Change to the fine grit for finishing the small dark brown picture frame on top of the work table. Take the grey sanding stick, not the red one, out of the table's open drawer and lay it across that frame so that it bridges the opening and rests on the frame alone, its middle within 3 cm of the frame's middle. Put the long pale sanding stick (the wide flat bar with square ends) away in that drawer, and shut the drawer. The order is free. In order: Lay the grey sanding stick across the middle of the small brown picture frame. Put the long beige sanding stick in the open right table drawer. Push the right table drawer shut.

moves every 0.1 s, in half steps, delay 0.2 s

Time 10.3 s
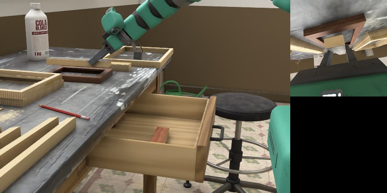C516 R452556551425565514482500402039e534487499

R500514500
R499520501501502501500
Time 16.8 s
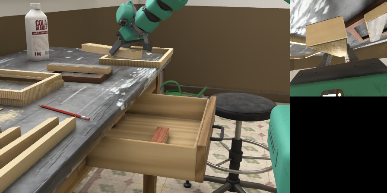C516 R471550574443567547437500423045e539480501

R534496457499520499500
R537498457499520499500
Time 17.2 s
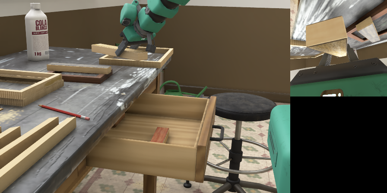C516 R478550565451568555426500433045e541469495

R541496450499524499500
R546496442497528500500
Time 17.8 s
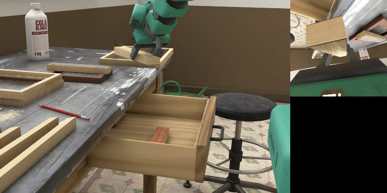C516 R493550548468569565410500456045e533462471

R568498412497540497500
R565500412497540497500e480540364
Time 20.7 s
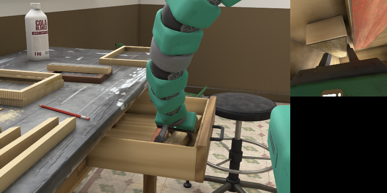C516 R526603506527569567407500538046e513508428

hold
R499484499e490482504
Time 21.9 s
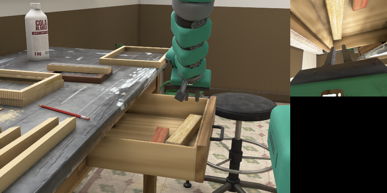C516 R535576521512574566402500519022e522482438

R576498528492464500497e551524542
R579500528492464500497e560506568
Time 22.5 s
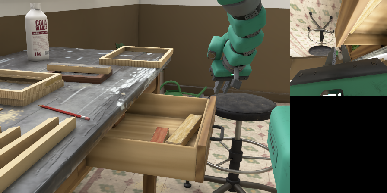C516 R560574531487579559402501478019e540484454

R509572511494476497500e543526585
R483576509496484499500e526530571
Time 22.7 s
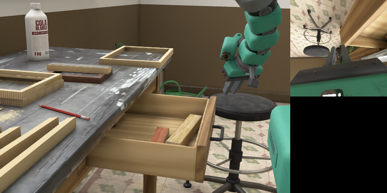C516 R567576534479581555406500465019e549482465

R470566507497488500500
R458538509500492500500
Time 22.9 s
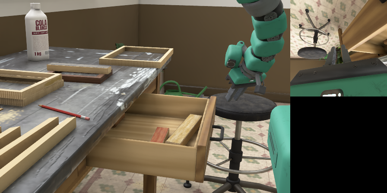C516 R568584535476582551410501456019e554485474

R448516510503492503500
R434504513510486507500
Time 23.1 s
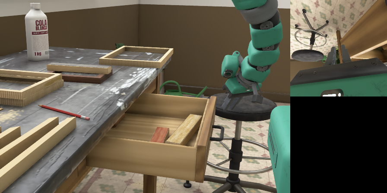C516 R565591536473583550412500452019e555489479

R419504519514476511500
R411506519517470514500
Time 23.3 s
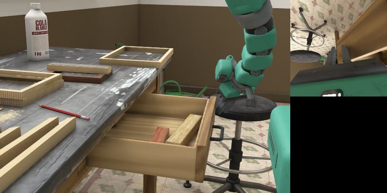C516 R560593537472582550413500450018e553491480

R410508520518468515500
R414508519516468515500
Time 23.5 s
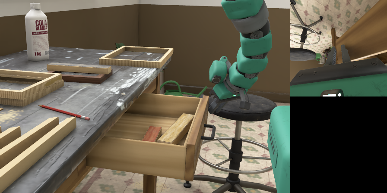C516 R553594539465578551417500444018e551494478

R412508517514468517500e526504571
R408508519514466517500e536498586
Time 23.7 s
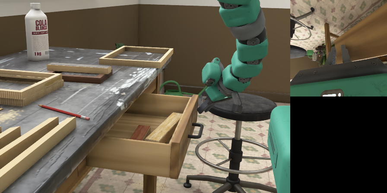C516 R544594542455573552424500435019e550499478

R400508522513464516503e536516575
R397508522509462514500e531524568
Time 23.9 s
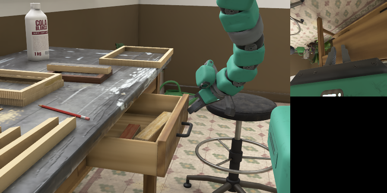C516 R535595544446568550432500427018e552501483

R402506519507464513500
R415506534509468514500
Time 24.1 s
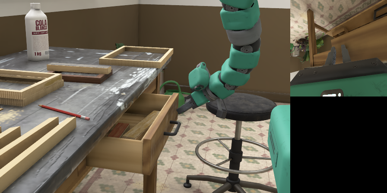C516 R525596547436562546442500419019e555502491

R424504531510470521500
R421502517510472527500
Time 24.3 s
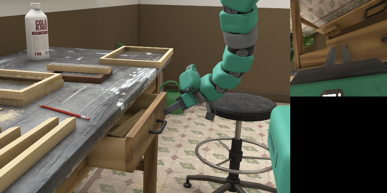C516 R514597547427557538454499411021e558505498

R428500516509476528500
R431500516507480527500
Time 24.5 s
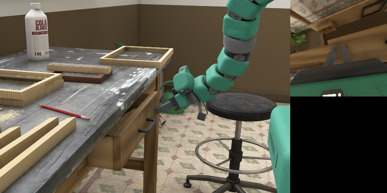C516 R506598551420551531464500407021e564510505

R435500514506486520500
R443498512504494513500
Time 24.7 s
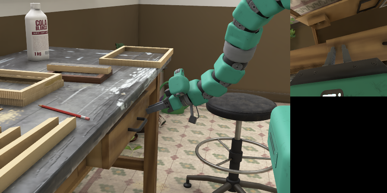C516 R498598553413542525473500404021e570518511

R455498509501498507500
R465498504
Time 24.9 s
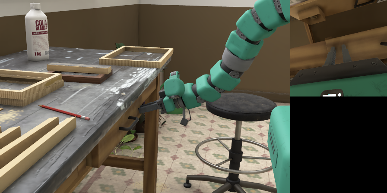C516 R492599555408534521478500402021e573526516

R472496503
R482496501
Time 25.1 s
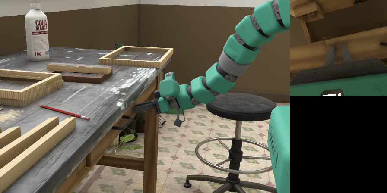C516 R487599556407532520479500402021e572529517

R499500501
hold
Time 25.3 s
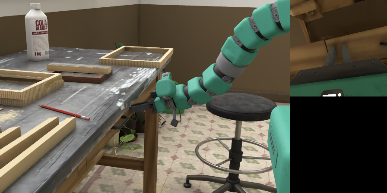C516 R485599556407531520479500402021e571530517

R500498500
hold
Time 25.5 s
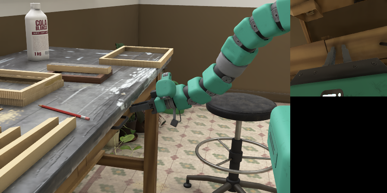C516 R485599556407531520479500402021e571530517

hold
R511498497
R527496493
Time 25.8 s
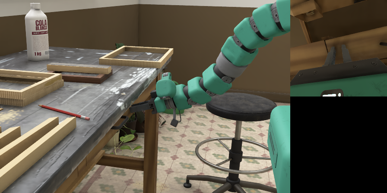C516 R485599557407531520479500402021e571530517

R552494487500500497500
R575490481500500494500
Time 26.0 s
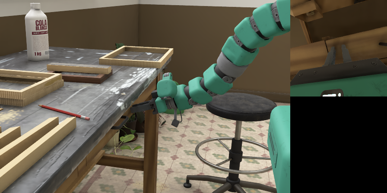C516 R487599556407531520479500402021e572530517

R589490476497500489500
R593482474496498482500
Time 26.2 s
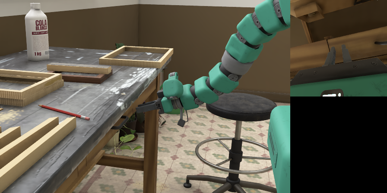C516 R493598555408532520479500402021e574527516

R592480476493498476500
R582476480494500475540
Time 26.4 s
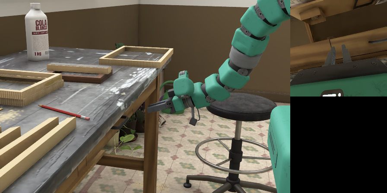C516 R503597552409537520478500402021e576521514

R557480486496500479540
R535488490496498487540
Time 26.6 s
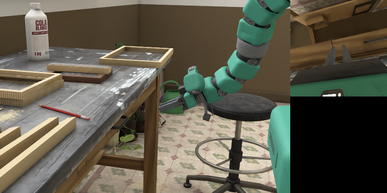C516 R513595550413545519478500402021e577513512

R516492496497498494539
hold
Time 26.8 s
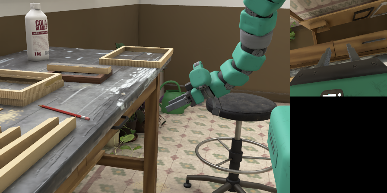C516 R518593548416552519478500402061e576506510

hold
hold
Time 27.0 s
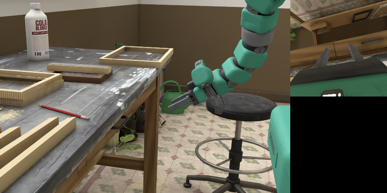C516 R520593548417553518479500402061e577504509

hold
hold
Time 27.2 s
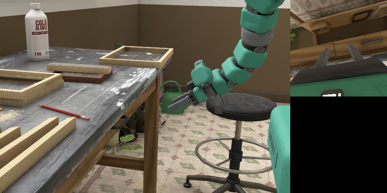C516 R520593548417553518479500402075e577504509

hold
hold
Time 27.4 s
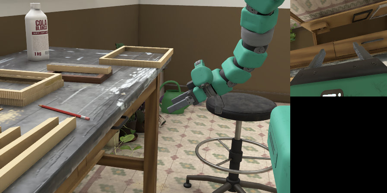C516 R520593548417553518479500402090e577504509

hold
hold
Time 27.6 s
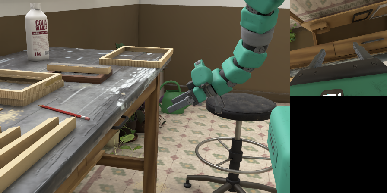C516 R520593548417553518479500402090e577504509

hold
hold
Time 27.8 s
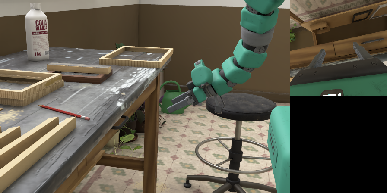C516 R520593548417553518479500402090e577504509

hold
hold
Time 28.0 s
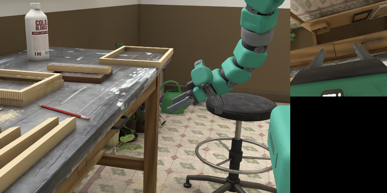C516 R520593548417553518479500402090e577504509

done
